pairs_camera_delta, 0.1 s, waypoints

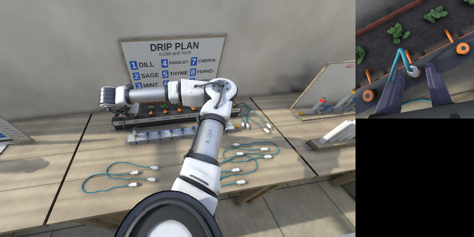R -221 -30 670, 6 18 98, 99 8 -7, 30. Base. Head -9 46. Camera 575, 0 -69 -72

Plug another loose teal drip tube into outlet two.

position x=-2 y=-3 z=-21 rotation rx=-0.4 ry=+0.0 rz=+0.3 | base forward=+0 left=+1 turn_left=+0.0 | head pan=+0.2 tilt=+0.0
